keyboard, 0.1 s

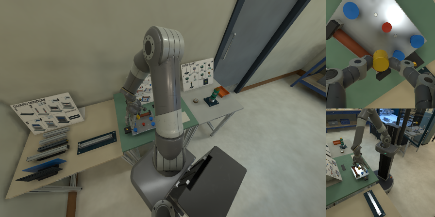R -207 736 480, 0 100 0, -45 0 -89, 23, tips 0 -24 175, 30 106 171, 0 22 177, -30 94 176. Base. Head -45 53. Camera 885, 0 80 60, 100 0 0

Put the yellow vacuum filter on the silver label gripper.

> a17 f1 s12 q8 x14
